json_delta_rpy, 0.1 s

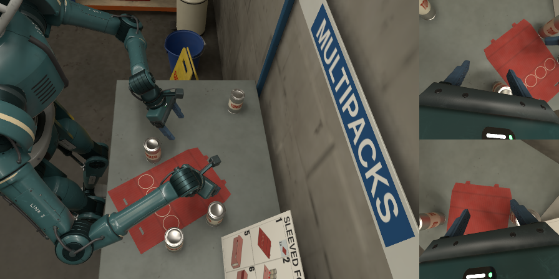R 546 -216 951, 33 38 -86, 75 -66 0, 90. L 461 -17 964, 46 -18 -87, -36 -93 0, 84. Base. Camera 445 -611 1878, 12 50 -86, 99 -8 9

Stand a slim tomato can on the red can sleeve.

{"left": {"position": {"x": 17.2, "y": 14.7, "z": -2.1}, "rotation": {"roll": 0.0, "pitch": 0.1, "yaw": 1.2}}}
